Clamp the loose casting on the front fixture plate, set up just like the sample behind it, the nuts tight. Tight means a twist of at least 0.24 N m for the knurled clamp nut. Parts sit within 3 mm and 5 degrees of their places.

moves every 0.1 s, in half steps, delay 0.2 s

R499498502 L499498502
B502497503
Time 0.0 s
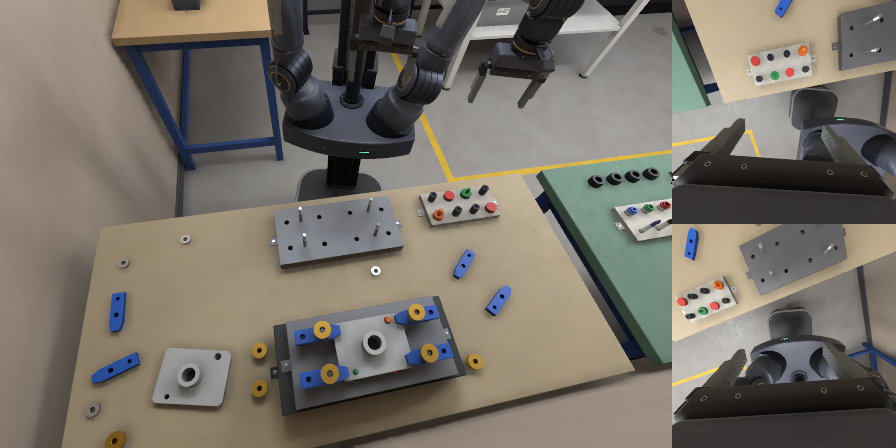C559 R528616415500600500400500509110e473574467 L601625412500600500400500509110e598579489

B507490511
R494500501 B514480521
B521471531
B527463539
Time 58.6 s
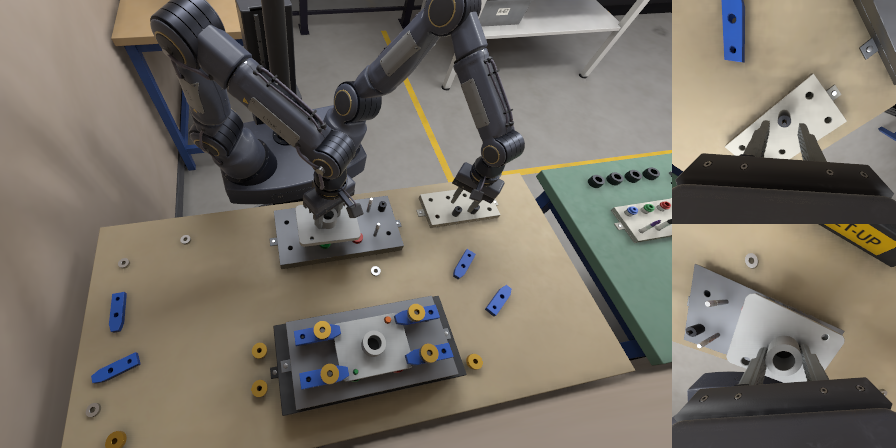C559 R504671356499600499423499436046e441578390 L599687380500600500417500556040e563585435

R512536520500498500500
R502524507
R497510500
hold
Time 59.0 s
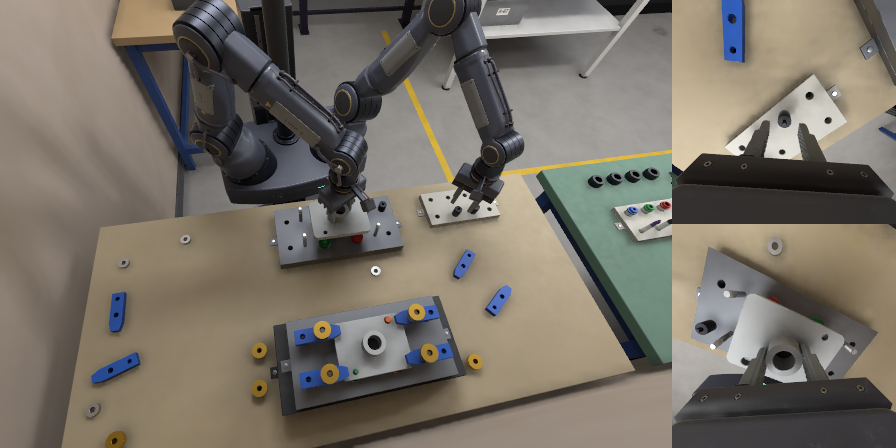C559 R510680364500600500424500434046e449579390 L599687380500600500417500556040e563585435

hold
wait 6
R494496501 L494498501
hold
hold
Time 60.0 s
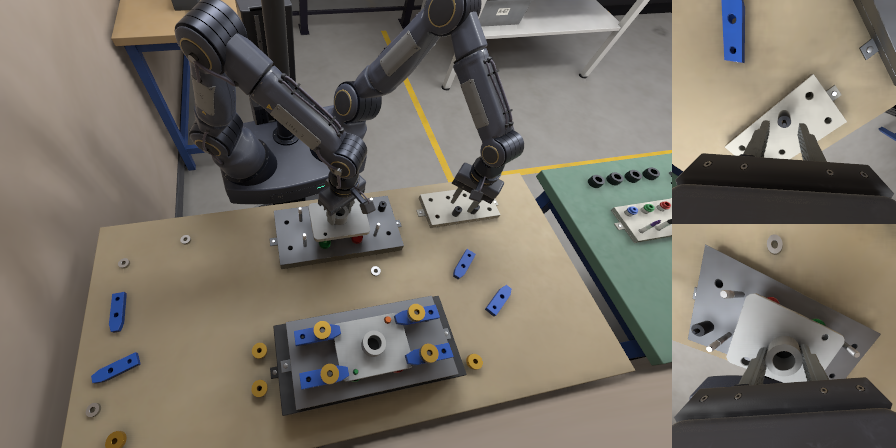C559 R510681364500600500424500434046e450580390 L599687380500600500417500556040e563585435

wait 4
R499496502
hold
R499498502 L497502500
R499502502 L497506500
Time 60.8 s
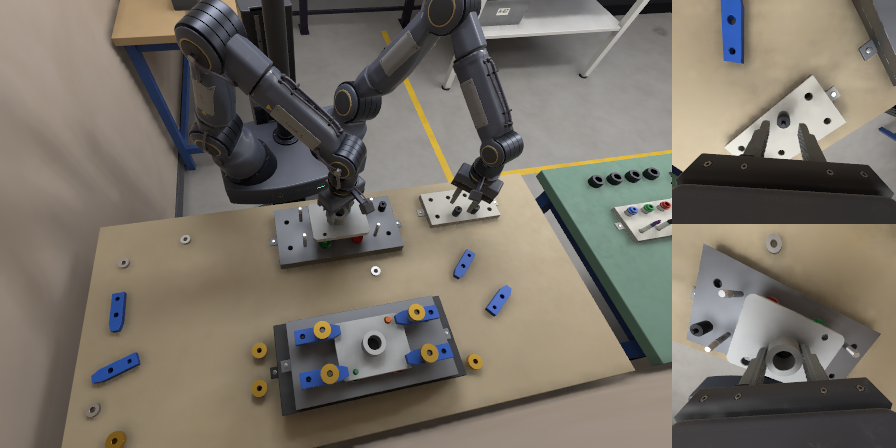C559 R510681364500600500424500434046e450580390 L598687380500600500417500556040e563585435

R499506502 L499508502
R497506500 L499508502
R497506500 L497508500
R496506502 L497508500
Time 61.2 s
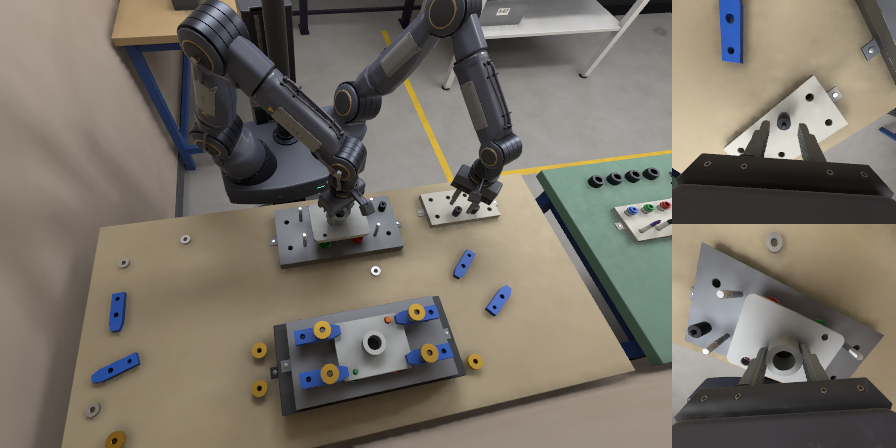C559 R510683364500600500424500434046e450580389 L598689380500600500417500556040e564585434

R496506502 L497508503
R499506502 L497508503
R499506502 L497508500
R496504502 L497508500
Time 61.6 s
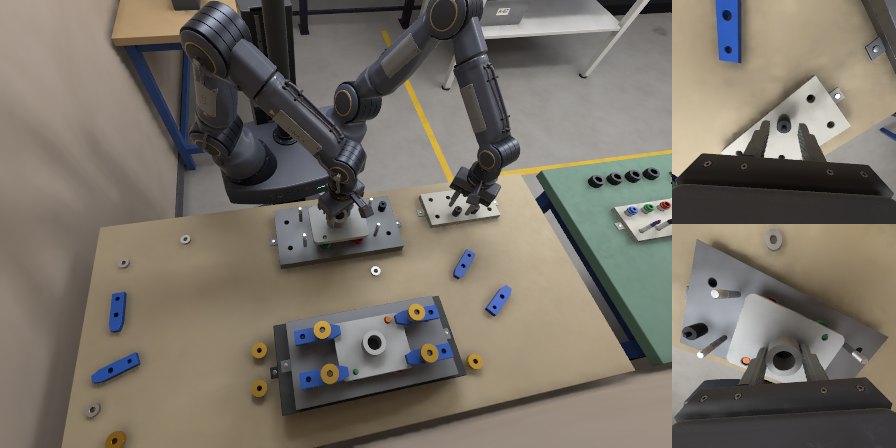C559 R510685364500600500424500434046e451581389 L598691380500600500417500556040e564586433

R496504502 L497508503
R497504500 L497508503
R499502502 L499508502
R499500502 L497508500
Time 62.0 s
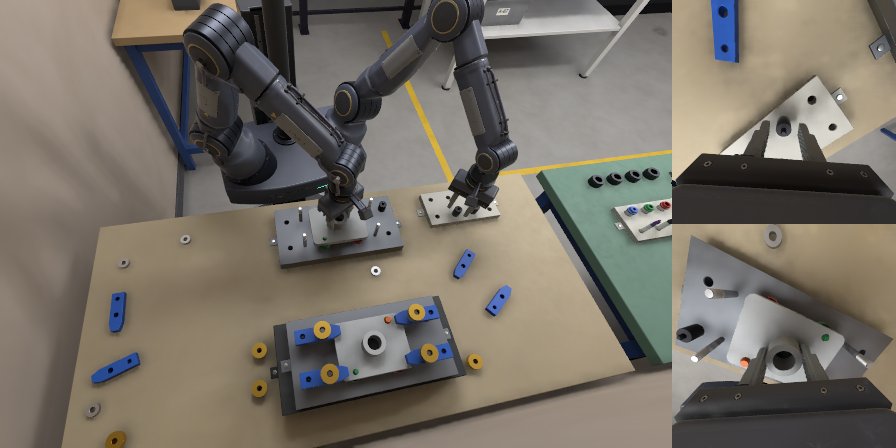C559 R510687364500600500424500434046e453581388 L598693380500600500417500556040e565586432

R497494500500500500500 L497494500
hold
hold
hold
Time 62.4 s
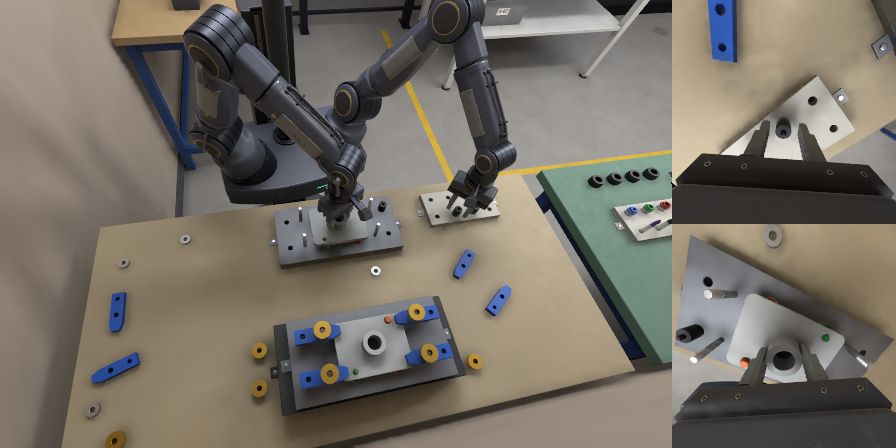C559 R510688363500600500424500434046e453581388 L598694380500600500417500556040e565587431

hold
hold
R499498502500500500512 L499506502
L499514502500502500460
L499512502
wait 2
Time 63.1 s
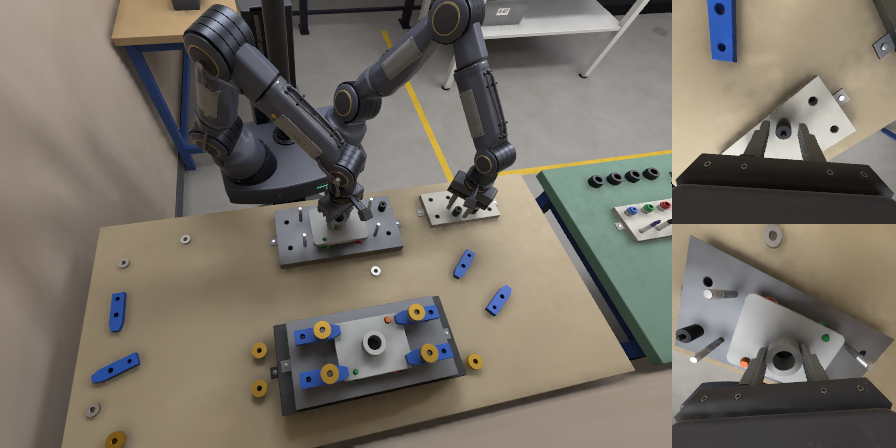C559 R510688363500600500425500434046e453581388 L598696380500600500417500556040e566587431

R496500502
hold
hold
hold
R496482502 L497480500
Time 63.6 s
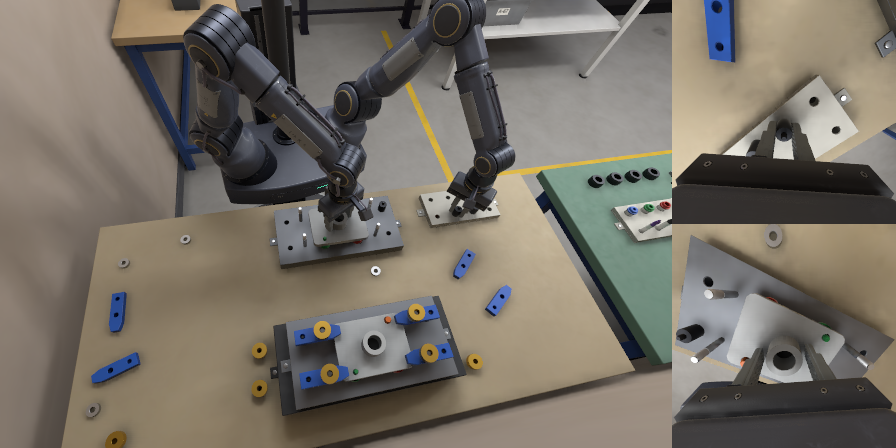C559 R510688364500600500425500434058e453581388 L598696380500600500417500556021e566587431

R494464501 L494458501
R483450496 L483434499
R465450486500504500490 L466424498
R436464474500508500500 L440432495
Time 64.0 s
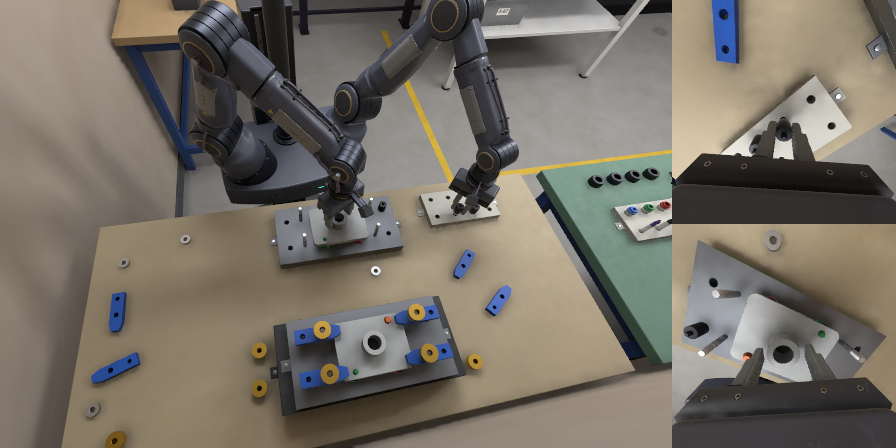C559 R510684363500600500424500434058e451580389 L598692380500600500417500556021e565586433

R413482464500508500500 L414448491
R401494460500510500500 L400464490500500500500
R402500458500510500500 L397476490
R402502458500510500500 L395484492
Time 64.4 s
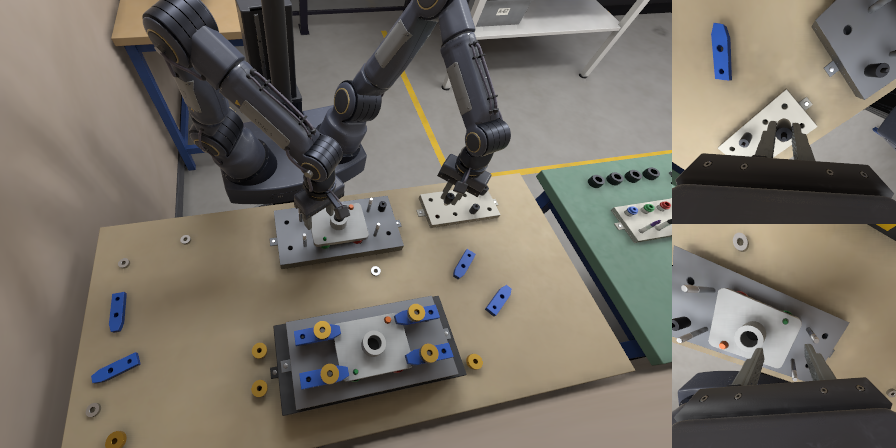C559 R495676357500600500421500438051e438577390 L583677378500600500417500556021e558581441

R401502457500510500500 L392486489
R399504459499510502500 L392486489
R399504459499510502500 L392486489
R404502460499510502500 L395488492
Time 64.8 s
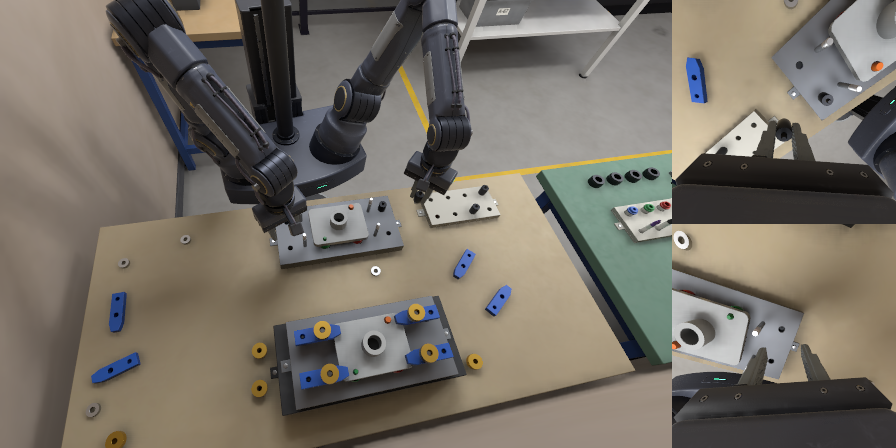C559 R473677347501600500417501445048e424576391 L560674376500600500417500556021e553579445

R401502457500512500500 L391488491
R402504458500512500500 L394486490
R401504457499510502500 L392486489
R404502460499510502500 L395486489
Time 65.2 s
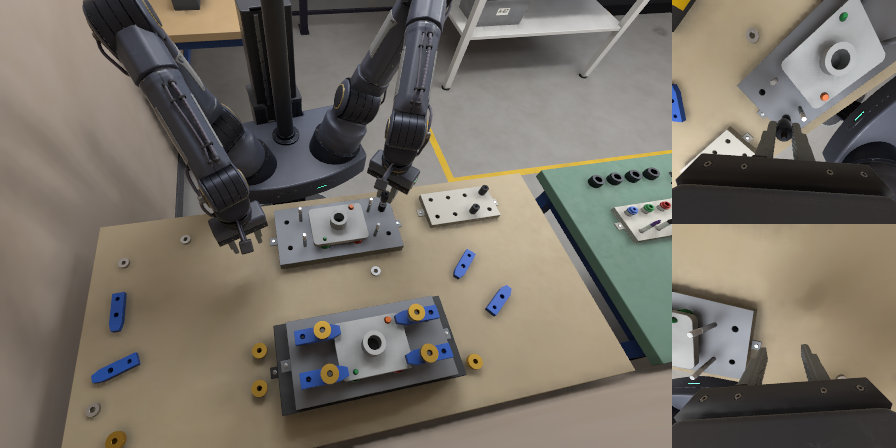C559 R451678338501600500412501452048e415577393 L537671373500600500417500556021e551578443

R402502461499510502500 L394488490
R401502460500510500500 L394488490
R404502460500510500500 L397488490
R402504458499510502500 L394488490
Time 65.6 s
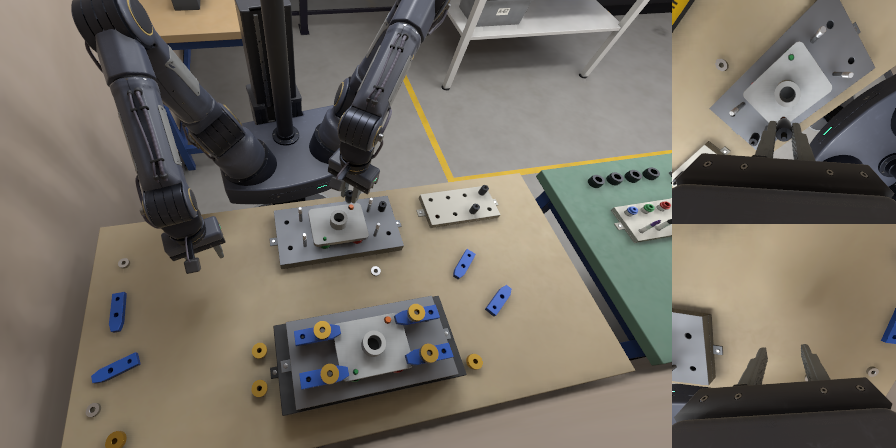C559 R430679329501600500409501459048e410578392 L514669371501600500417500556021e548578435

R404504460499510502500 L395490492
R404502460499512502500 L395498492
R404502460499510502500e507516457 L401514491
R404504460500510500500 L420544494
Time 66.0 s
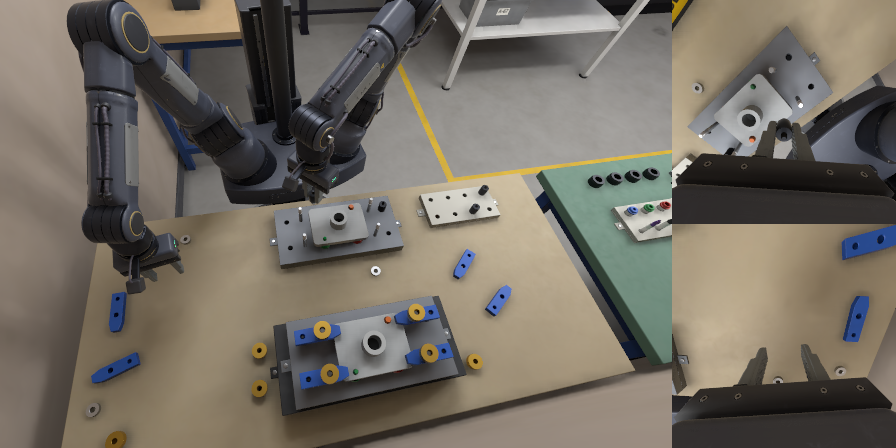C559 R408680320501600500406501466048e410579387 L490667368500600500417500556021e540578424

R407510459500510500500 L444568496
R410522462499510502500 L473576498
R417536465499510502500 L493570502
R442550476499508502500 L502552504
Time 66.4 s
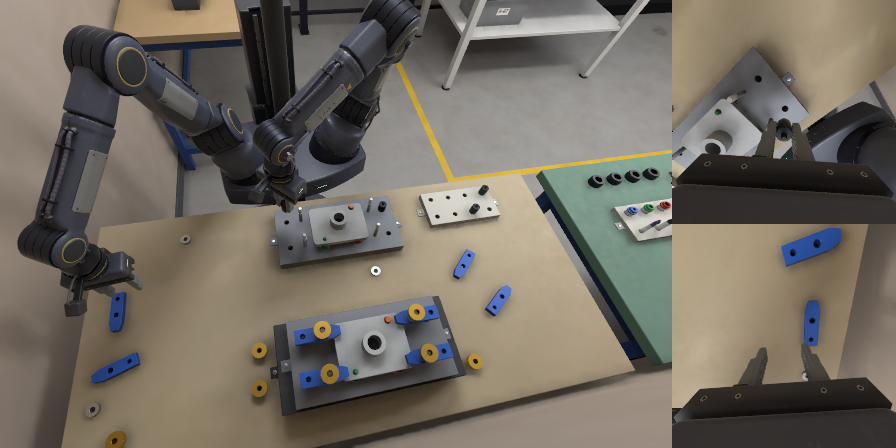C559 R387682311501600500404501473048e410584377 L474678367500600500417500556021e528582412

R467558486 L503534503
R485548496 L503516503
R497530500
R503514503 L503498503
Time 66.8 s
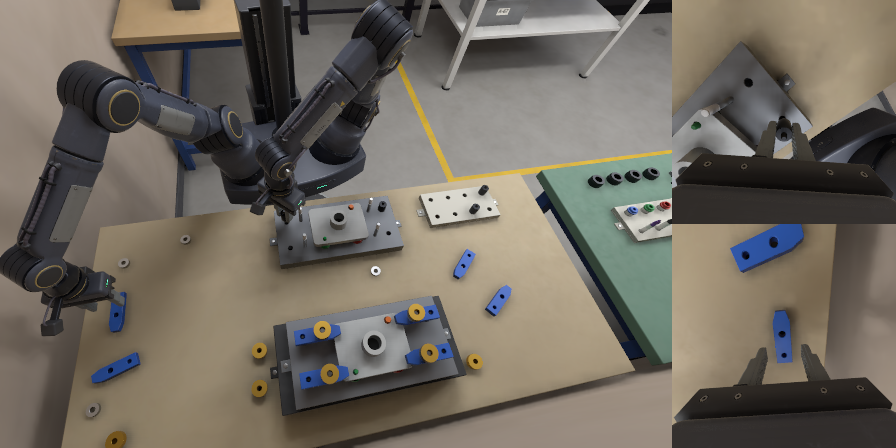C559 R376694306500600501402500478048e407592365 L474689367500600500417500556021e525584406

hold
hold
hold
hold
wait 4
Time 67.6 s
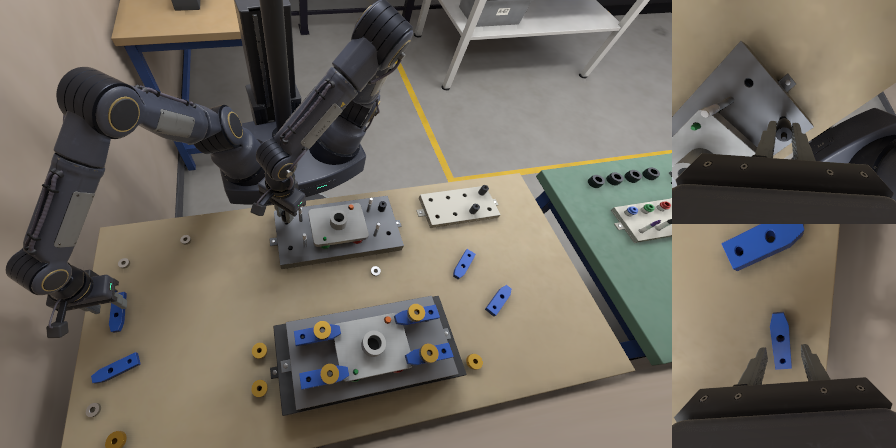C559 R375697306500600500403500478048e407594363 L474689367500600500417500556021e525584406

R505496504 L503498503
L505498504
hold
hold
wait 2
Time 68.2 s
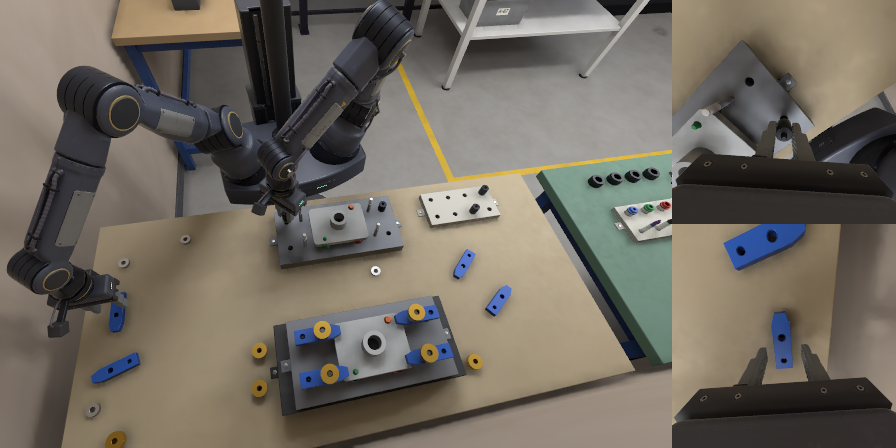C559 R376696306500600500403500478048e407594363 L475689367500600500417500556021e525584406

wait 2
R502498504 L500500503
R505500504500502500500
R505502504 L500502503
R503504503 L502506501
R500506503 L502508501
R500508503 L500508503
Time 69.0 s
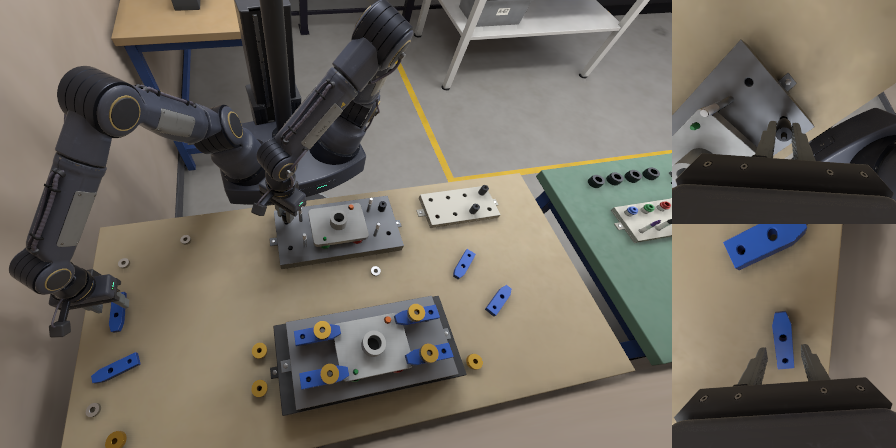C559 R376697306500600500402500479048e407594363 L475689367500600500417500556021e525584406

R500508503 L500508503
R502508501 L500508503
R502508501 L500508503
R500508503 L502508504
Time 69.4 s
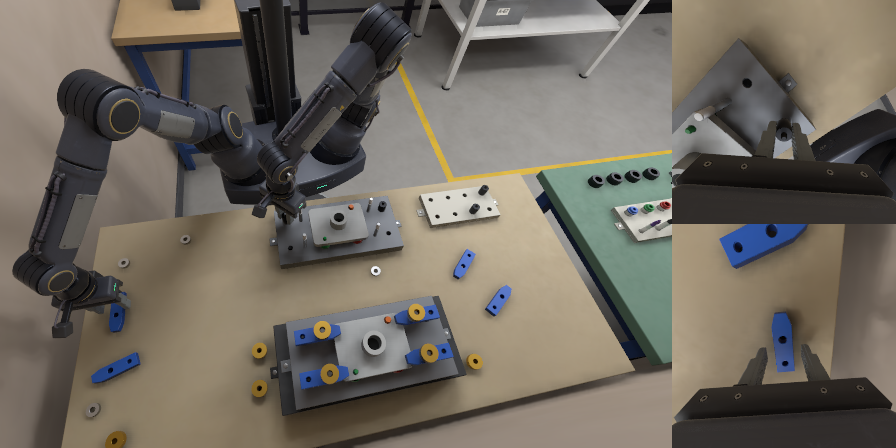C559 R376699306500600500402500479048e407594362 L475691367500600500417500556021e524585405

R500506503 L502508504
R500506503 L500508503
R502506504 L500506503
R502496501 L500498503
